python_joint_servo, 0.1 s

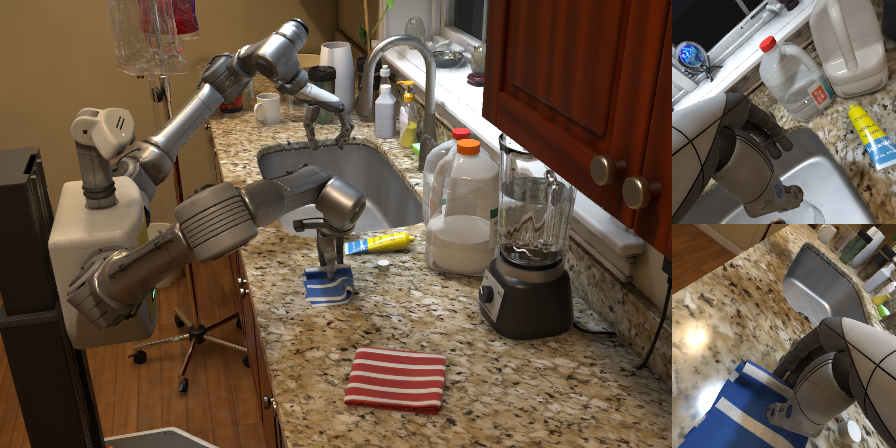R joints -52 145 69 114 149 -44 -43, 508 -134 939, 0 2 -100, 7 100 1, 28, tips 15 28 134, 25 73 136, 7 72 135, -11 69 132. L joints 112 60 -62 94 -91 95 -123, 563 101 1133, 2 0 -100, -100 6 -2, 40, tips 14 -23 134, 25 -79 135, 6 -79 135, -11 -79 131. Torso joints 513. Camera 236 -1498 1730, 19 88 -44, 97 -22 -3
right.servo_j([-0.912, 2.538, 1.204, 1.983, 2.606, -0.774, -0.747])
right.gripper.move(0.028)
right.move_thumb(0.015, 0.028, 0.134)
right.move_index(0.025, 0.073, 0.136)
right.move_middle(0.007, 0.072, 0.135)
right.move_ring(-0.011, 0.069, 0.132)
left.servo_j([1.958, 1.053, -1.084, 1.648, -1.595, 1.652, -2.152])
left.gripper.move(0.040)
left.move_thumb(0.014, -0.023, 0.134)
left.move_index(0.025, -0.079, 0.135)
left.move_middle(0.006, -0.079, 0.135)
left.move_ring(-0.011, -0.079, 0.131)
torso.move(0.513)

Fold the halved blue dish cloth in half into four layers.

right.servo_j([-0.909, 2.541, 1.205, 1.984, 2.606, -0.772, -0.742])
right.gripper.move(0.037)
right.move_thumb(0.014, 0.023, 0.135)
right.move_index(0.025, 0.077, 0.136)
right.move_middle(0.007, 0.078, 0.136)
right.move_ring(-0.011, 0.078, 0.132)
left.gripper.move(0.041)
left.move_thumb(0.014, -0.022, 0.133)
left.move_index(0.024, -0.080, 0.135)
left.move_middle(0.007, -0.079, 0.135)
left.move_ring(-0.011, -0.079, 0.132)
